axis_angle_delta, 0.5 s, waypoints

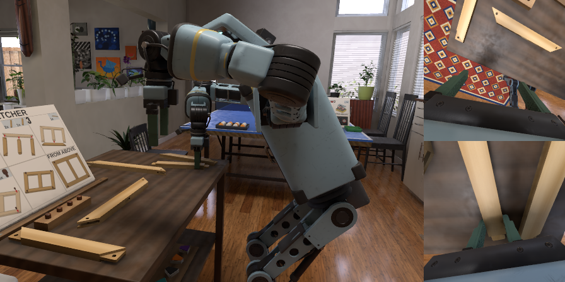R 370 -33 838, 0 0 -100, 4 -100 0, 37. L 394 455 1053, 1 -1 -100, 6 -100 1, 110. Base. Camera 192 1168 1201, 10 -97 -21, -99 -11 3

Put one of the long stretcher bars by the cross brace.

right position: 0.0 0.0 0.0; gripper: 0.0
left position: -1.0 1.9 -3.9; rotation: -0.35 0.01 0.93 18.0
